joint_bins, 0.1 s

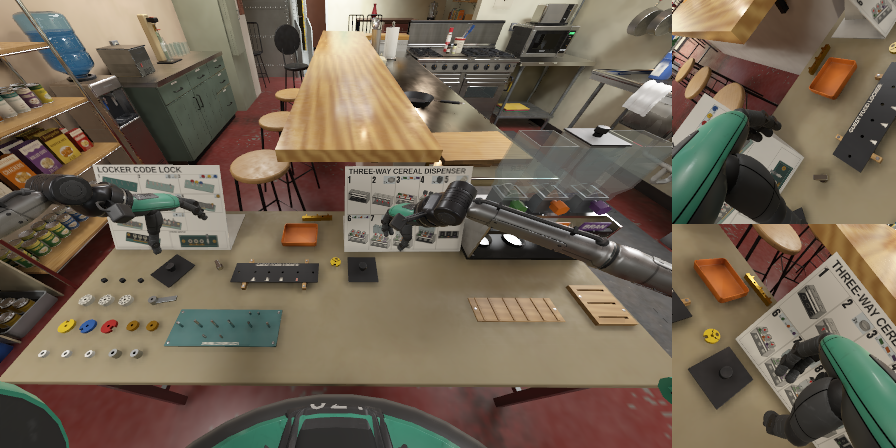R joints 56 57 -70 112 50 -56 36, 477 -158 1002, -2 0 -100, 92 39 -2, 40, tips 15 19 124, 24 74 125, 6 75 125, -10 40 66, -21 39 60. L joints 10 75 -13 102 83 -54 -14, 465 385 1043, -1 1 -100, -90 44 1, 96, tips 15 17 120, 21 -111 121, 4 -111 123, -12 -112 119, -28 -109 99. Torso joints 396. Base. Head 0 45. Camera 86 -1 1457, 70 0 -71, 0 -100 0

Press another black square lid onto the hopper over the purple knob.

128 128 128 128 128 128 128 106 128 128 128 128 128 128 128 128 128 128 128 128 128 128 128 128 128 128 129 128 128 129 255 128 128 128 128 128 128 128 128 128 128 128 128 128 128 128 128 128 128 128 128 128
